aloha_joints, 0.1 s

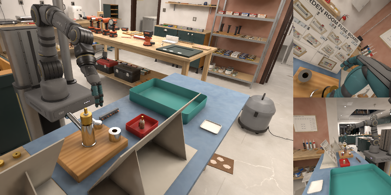R joints 13 3 7 101 -18 42 29, 515 -73 239, 0 -1 -100, 90 -43 0, 70, tips 12 -2 104, 20 81 106, 5 81 105. Torso joints 548. Base. Camera 991 -430 560, -52 72 -47, 79 61 6
[0.229, 0.050, 0.125, 1.763, -0.319, 0.738, 0.510, 0.87, 0.012, -0.002, 0.104, 0.020, 0.081, 0.106, 0.005, 0.081, 0.105, 0.548, 0.000, 0.000, 0.000]

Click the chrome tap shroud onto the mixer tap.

[0.133, 0.160, 0.161, 1.705, -0.477, 0.748, 0.768, 0.87, 0.012, -0.002, 0.104, 0.020, 0.081, 0.106, 0.005, 0.081, 0.105, 0.548, 0.000, 0.000, 0.000]
